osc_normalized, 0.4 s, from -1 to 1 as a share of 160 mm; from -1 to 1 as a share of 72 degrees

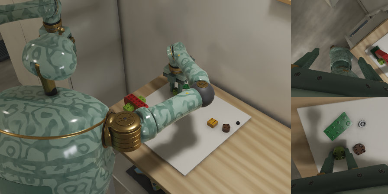R 626 -310 786, 0 0 -100, -44 -90 0, 30. L 467 134 1036, 0 0 -100, 0 -100 0, 110. Base. Camera -535 -511 1822, 71 21 -67, 25 -97 -4

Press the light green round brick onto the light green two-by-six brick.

[-0.049, 0.023, 0.408, 0.000, 0.000, 0.000, 0.99, 0.000, 0.000, 0.000, 0.000, 0.000, 0.000, -1.00, 0.000, 0.000, 0.000]
